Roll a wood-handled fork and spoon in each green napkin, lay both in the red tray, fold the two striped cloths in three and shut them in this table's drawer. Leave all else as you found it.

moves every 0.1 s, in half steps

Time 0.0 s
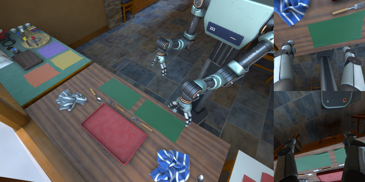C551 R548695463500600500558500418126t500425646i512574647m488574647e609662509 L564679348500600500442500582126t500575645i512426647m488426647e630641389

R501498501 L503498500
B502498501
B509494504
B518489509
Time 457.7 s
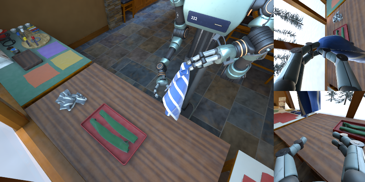C551 R550700397497526404400499503069t500456645i512543646m488542647e589637506 L555588352409540493534584542000t500504642i512493645m488496644e635633387

L500480500
hold
hold
hold
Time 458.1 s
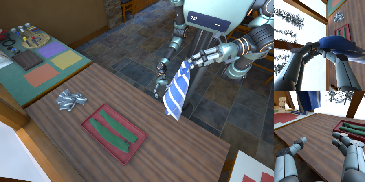C551 R550700398497526404400499503069t500456645i512543646m488542647e589637506 L555587352408539493533585542000t500504642i512493645m488496644e635633386

hold
hold
L501500504
hold
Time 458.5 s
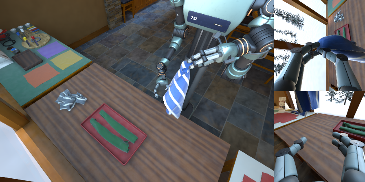C551 R550700397497527404400499503069t500456645i512543646m488542647e589637506 L555587352408539493533585542000t500504642i512493645m488496644e635633386

L501498504
hold
hold
hold
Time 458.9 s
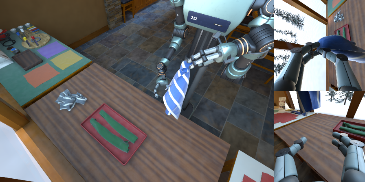C551 R550700398497526404400499503069t500456645i512543646m488542647e589637506 L555587352408540493533585542000t500504642i512493645m488496644e635633387

hold
hold
hold
hold
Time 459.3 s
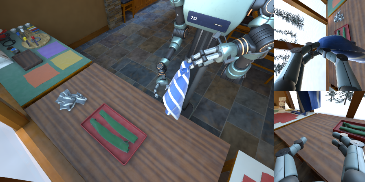C551 R550700397497526404400499503069t500456645i512543646m488542647e589637506 L555587352408539493533585542000t500504642i512493645m488496644e635633387

hold
L500574503
L500652503
L502694503
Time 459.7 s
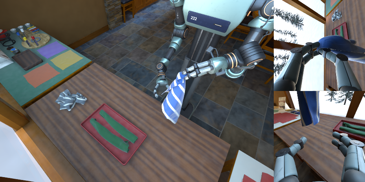C551 R550700397497527404400499503069t500456645i512543646m488542647e589637506 L554603352409540493533584542000t500504642i512493645m488496644e642638397

L505606503
L504458502
L500340500
L497340500
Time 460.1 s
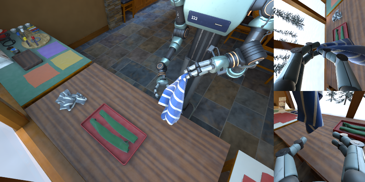C551 R550699398497526404400498503069t500456645i512543646m488542647e589637506 L555597352408539492533585541000t500504642i512494645m488496644e642638396

L498476501
L500612503
L506686508
L509584508498500501500
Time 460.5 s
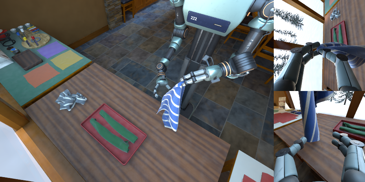C551 R550700398497526404400499503069t500456645i512543646m488542647e589637506 L555618352409540493534584542000t500504642i512494645m488496644e647641403

R502498503 L505436503
L496326498
L495360497
L497504500
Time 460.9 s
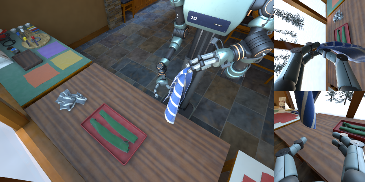C551 R549700397497527404400499503069t500456645i512543646m488542647e589637506 L554593352408539492533585541000t500504642i512494645m488496644e637635391

L502638503
L509674508
L509552508
L502406503
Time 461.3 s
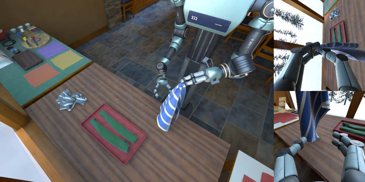C551 R551699398497526404400498503069t500456645i512543646m488542647e589637506 L556612353408539493533585541000t500504642i512494645m488496644e649641405

L495314497
L495348497
L498422501
hold
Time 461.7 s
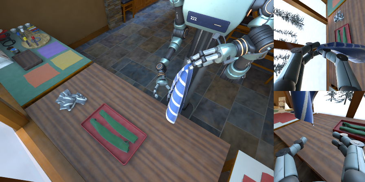C551 R549700397497527404400499503069t500456645i512543646m488542647e589637506 L554588352409540493534585542000t500504642i512494645m488496644e634633387

hold
hold
L501498502
hold
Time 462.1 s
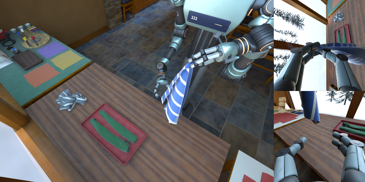C551 R550699398497526404400498503069t500456645i512543646m488542647e589637506 L555587352408539492533585541000t500504642i512494645m488496644e635633387

hold
hold
hold
hold
